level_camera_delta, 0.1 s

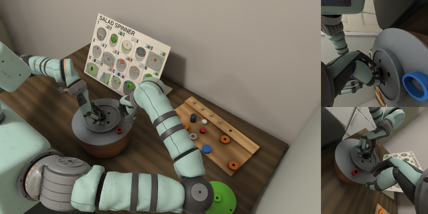R -88 690 587, 0 100 0, -67 0 74, 26, tips 12 20 105, 20 59 105, 5 59 105. L -191 729 617, 62 78 13, -17 -2 98, 24, tips 13 -14 104, 13 -64 105, 6 -36 62. Base. Camera 878, 2 74 68, 100 -3 0

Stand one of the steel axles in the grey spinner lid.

R500500500500500500501t500500500i501499500m500500501 L499480501499499501501t500501500i500499500m500500500 B500500500
